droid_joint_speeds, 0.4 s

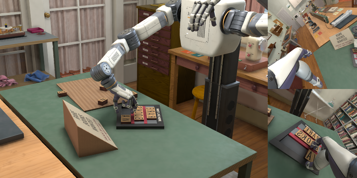R joints 69 1 -80 35 104 -94 -116, 563 -8 55, 0 0 -100, -84 54 0, 52, tips 15 13 125, 24 80 126, 6 80 125, -10 40 64, -22 39 58. L joints 115 70 -72 108 88 -98 37, 478 347 500, 0 0 -100, -100 0 0, 96, tips 15 12 123, 21 -106 124, 4 -106 125, -13 -107 122, -28 -104 102. Torso joints 798. Base. Camera 1408 1172 744, -56 -74 -37, -80 60 1

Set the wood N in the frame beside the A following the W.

[0.07, 0.33, -0.12, 0.28, -0.17, -0.47, -0.82, 0.45, 0.000, 0.000, 0.000, 0.000, 0.000, 0.000, 0.000, 0.000, 0.000, 0.000, 0.000, 0.004, 0.000, 0.000, 0.000, 0.00, 0.00, 0.00, 0.00, 0.00, 0.00, 0.00, 0.00, 0.000, 0.000, 0.000, 0.000, 0.000, 0.000, 0.000, 0.000, 0.000, 0.000, 0.000, 0.000, 0.000, 0.000, 0.000, 0.001, 0.000, 0.000, 0.000]
